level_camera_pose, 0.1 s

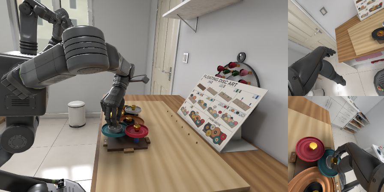R -96 278 572, 0 100 0, -34 0 -94, 19, tips 15 29 124, 24 63 125, 6 63 125, -10 43 56, -22 42 51. L -413 24 1061, 0 100 0, -89 0 -46, 96, tips 15 12 123, 21 -106 124, 4 -106 125, -13 -107 122, -28 -104 102. Base. Camera 372, 2 27 96, 100 -7 0
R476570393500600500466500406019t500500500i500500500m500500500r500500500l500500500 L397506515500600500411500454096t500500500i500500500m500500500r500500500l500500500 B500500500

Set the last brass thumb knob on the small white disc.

R476571393500600500466500406004t501509498i499495499m500496499
